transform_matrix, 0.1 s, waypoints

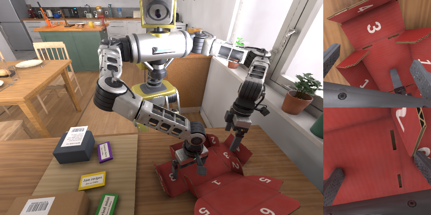R 483 -54 15, 1 0 -100, -2 -100 0, 110. L 476 136 118, 5 -10 -99, 80 -59 10, 110. Base. Camera 738 -285 564, -74 32 -59, 39 92 1
right matrix: 1.000 -0.016 0.009 0.483 -0.016 -1.000 0.000 -0.054 0.009 0.000 -1.000 0.015; gripper: 0.110
left matrix: 0.595 0.802 0.054 0.476 0.802 -0.589 -0.097 0.136 -0.046 0.101 -0.994 0.118; gripper: 0.110
base: 0.000 0.000 0.000

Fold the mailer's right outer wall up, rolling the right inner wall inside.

right matrix: 1.000 -0.015 0.011 0.461 -0.015 -1.000 -0.004 -0.055 0.011 0.004 -1.000 0.010
left matrix: 0.461 0.886 0.046 0.477 0.886 -0.456 -0.084 0.129 -0.053 0.079 -0.995 0.118
